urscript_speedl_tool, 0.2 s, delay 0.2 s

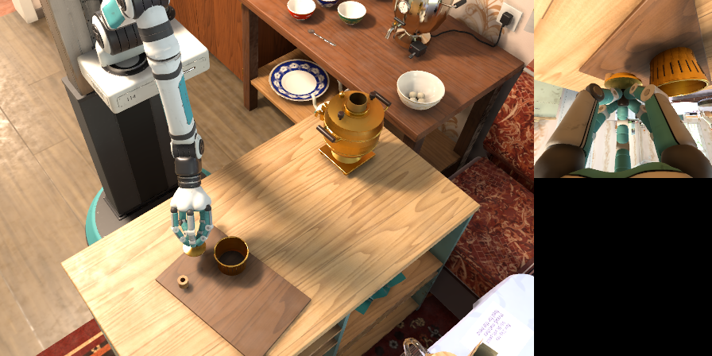R -170 1272 754, 5 77 -64, 63 -52 -57, 14, tips 0 -16 146, 15 -5 147, 8 11 146, -9 11 147, -13 -4 146. Base. Camera 1373, 2 80 60, 100 -2 0

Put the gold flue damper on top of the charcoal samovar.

speedl(in_tool([0.143, 0.074, -0.147, -0.09, 0.12, -0.17]), a=5)
rq_move(255)
set_thumb([0.000, 0.000, 0.000])
set_index([0.000, 0.000, 0.000])
set_middle([0.000, 0.000, 0.000])
set_ring([0.000, 0.000, 0.000])
set_little([0.000, 0.000, 0.000])
set_base([0.000, 0.000, 0.00])
